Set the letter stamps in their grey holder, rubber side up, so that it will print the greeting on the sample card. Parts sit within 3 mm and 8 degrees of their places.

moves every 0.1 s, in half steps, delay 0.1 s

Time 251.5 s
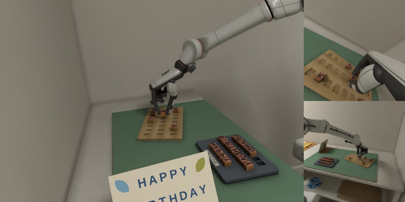C519 R504592475496600501401496513004t521547677i522584678m509562603r486557591l470556582e630493438

R552474431505492496500m500500495r500500496
R562488418505490496500r500501496l501501497
R566496411504490493500m500500496r500501496l500501497
R566498411504492493500m500500496r500501496l500501497
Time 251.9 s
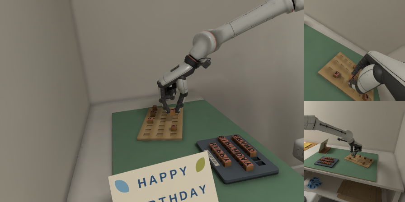C519 R515586460498600504400498508004t521548676i522584678m509562597r486557586l470557578e641488431

R567500409504490493500
R567500409504490493500m500500496r500501496l500501497
R567500409504490493500
R566498411506490494500m500501497r500501497l500501498
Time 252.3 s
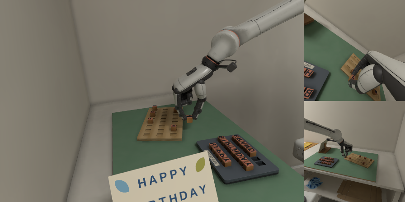C519 R528586443501600508400501502004t521548676i522584678m509562593r486558583l470558575e656485425

R567500409504490493500m500502498r499502498l500501499
R566500411503490495500
R566500411503490495500
R567500409504492493500
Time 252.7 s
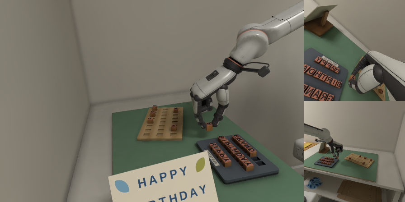C519 R544585421503599513400503494005t521548676i522584678m509564590r486560580l469560572e670485424

R567502409504492493500
R567502409504490493500
R565502412504490493500
R560506417503492495500
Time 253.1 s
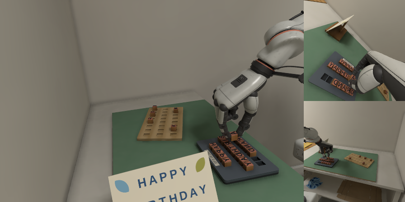C519 R558586402504598518401507488005t521548676i522584678m509564589r486560580l469560572e680486428

R551512428501492494500
R535512453501494494500
R516510479
R504508493
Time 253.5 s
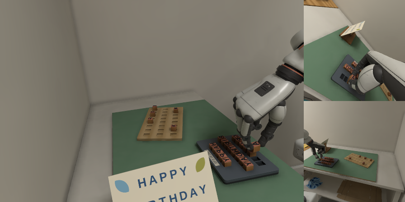C519 R567587390505597522402509484005t521548676i522584678m509564589r486560580l469560572e681487433

hold
R500500500
hold
hold
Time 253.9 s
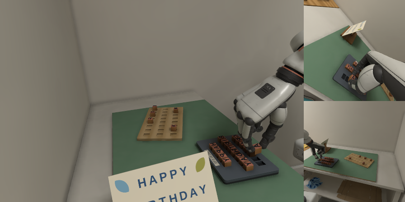C519 R567588389507598521402510484005t521548676i522584678m509564589r486560580l469560572e680486432

hold
hold
hold
R499500502
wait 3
R500510500
R500520500501502503500
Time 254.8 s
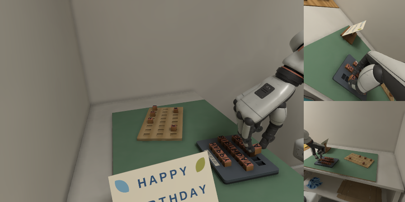C519 R567588389507598521402510484005t521548676i522584678m509564589r486560580l469560572e680486432

R502524501
R502518501
R500512500
R500510500
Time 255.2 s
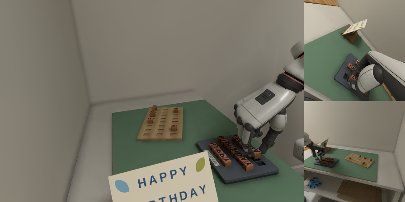C519 R567592389506598521402509484005t521548676i522584678m509564589r486560580l469560572e679486432

R497506498
R496502495497500501500
R499502502485500506500
R501502510474500510500t504519494i503484494r500501499
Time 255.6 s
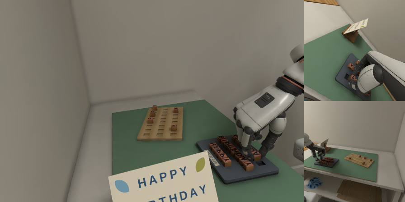C519 R567594388506598521402509485005t521547676i522583678m509564589r486560580l469560572e677486431

R503502515468500512500
R503504515469500510500
R502504513477502508500
R501502507490502506500
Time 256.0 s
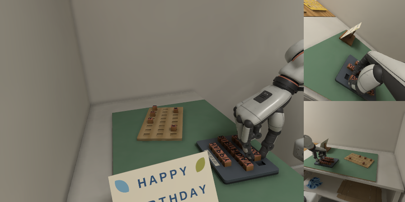C519 R567595390499600500401499483005t522547676i523583678m509564589r486561579l469560572e688488432

hold
R499500502502500501500
hold
hold
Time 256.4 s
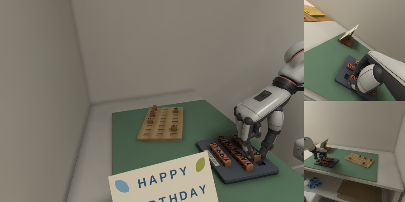C519 R568595390496600496401496484005t522547676i523583678m509564589r486561579l469560572e690489432

R499502502t502516495i501486496
Rt501507498i501494498
Rt500499500i500501500
R499500502
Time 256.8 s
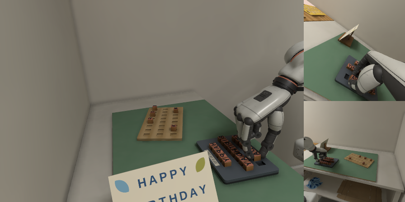C519 R568595390496600496401496484005t522547676i523584678m509564589r486561579l469560572e690489432

Rt500498500i500502500
R502496501t500498500i500502500
R503484502t500496500i499505500m500500501r500500501l500500501
R504472505t500490500i499511500m500501505r500499502l500500504
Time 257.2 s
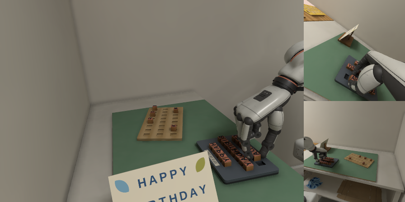C519 R568595390496600496401496484009t522544676i523586678m509564589r486561579l469560572e691489432

R497472510i499511500m500498509r500497509l501497507
R487478520501502498500t499493500i499508500m500499506r500498506l501496509
R467476543501504498500m499498509r500496506l501497506
R447470567500506500500m499499507r500498505l500500502
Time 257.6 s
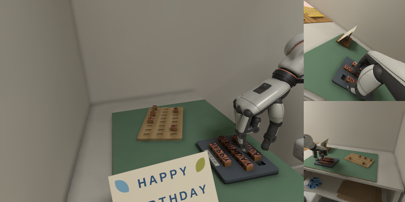C519 R567590392496600497401496485024t522535676i522598678m509563597r486558586l469557579e693490432

R436480581502508501500m500498506l501500503
R432492586503508499500m500500503r500500503
R434500587503508499500m500501502r500501502
R432500590503510502500r500501502
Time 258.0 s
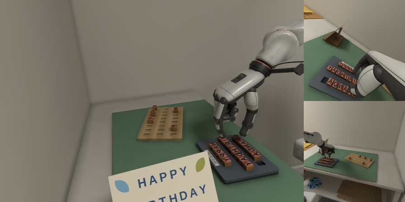C519 R555586408497600496401497489025t521534676i522599678m509561604r486556591l469556583e685487425

R432500590503510502500r500501502
R433500588503510502500
R433500588503508502500
R433500588503508502500
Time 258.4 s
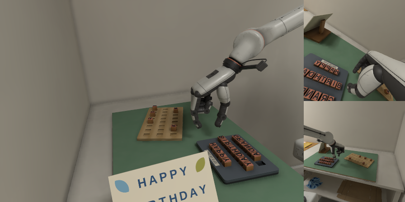C519 R542586425497600497400497495025t521534676i522599678m509562605r486557593l470556584e670485423

R431500587503510502500
R431500587503510504500
R434500587503508504500
R435500585503508502500
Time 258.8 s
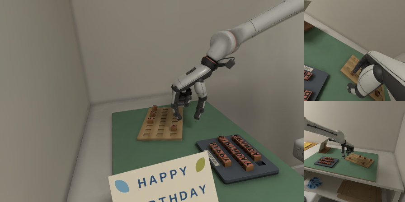C519 R527586444497600498400498501025t521534676i522599678m509562605r486557594l470556584e653485427

R434500582503510502500
R432498586503510502500
R436498583503508502500
R434500582503508504500
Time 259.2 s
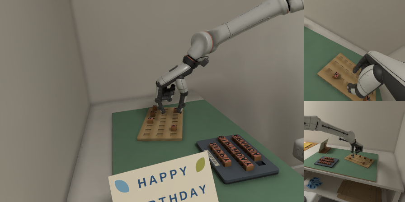C519 R511586465498600499400498508025t521534676i522599678m509562605r486557594l470556584e637489434

R440506574503508504500
R449512563503508502500
R468514542
R485512519
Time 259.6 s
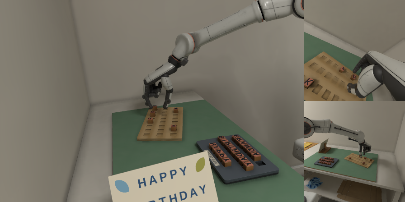C519 R498588482498600499401498513025t521534676i522599678m509562605r486557594l470556584e623496442

R496504503503502504500
R501500498
hold
hold
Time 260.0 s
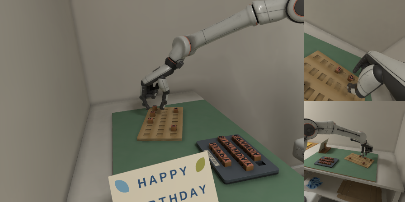C519 R495590485497600500401497515025t521534676i522599678m509562605r486557594l470556584e621498443

hold
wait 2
R504496497
hold
hold
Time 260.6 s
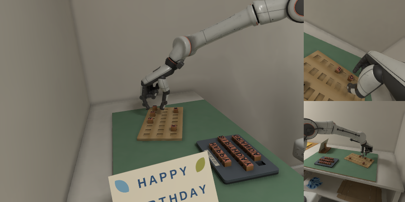C519 R495590484497600500401497515025t521534676i522599678m509562605r486557594l470556584e622498443

hold
R494506503t500503500i500498500
R484516507t500505500i500496500
R484524507
R493524505t500504500i499496500
